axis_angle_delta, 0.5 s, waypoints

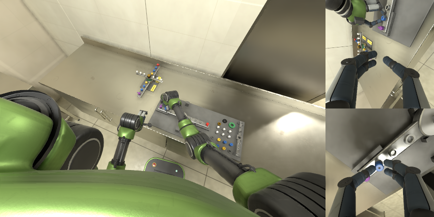R 563 108 76, -6 -5 -100, -69 -72 8, 18, tips 0 -18 144, 12 17 146, -12 17 146. L 394 221 212, 77 0 -64, -64 0 -77, 13, tips 0 16 145, 12 -14 146, -12 -14 146. Base. Camera 96 18 941, 46 12 -88, 24 -97 0

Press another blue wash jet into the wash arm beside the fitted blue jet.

right position: -7.2 -16.3 3.0; rotation: 0.00 -0.05 -1.00 6.0; gripper: 2.1; thumb: 0.0 -0.2 0.1; index: 0.0 0.2 0.1; middle: 0.0 0.2 0.1
left position: 0.0 -0.1 0.0; rotation: 0.94 -0.35 0.00 0.1; gripper: 1.3; thumb: 0.0 0.0 0.0; index: 0.0 0.0 0.0; middle: 0.0 0.0 0.0
base: 0.0 0.0 0.0
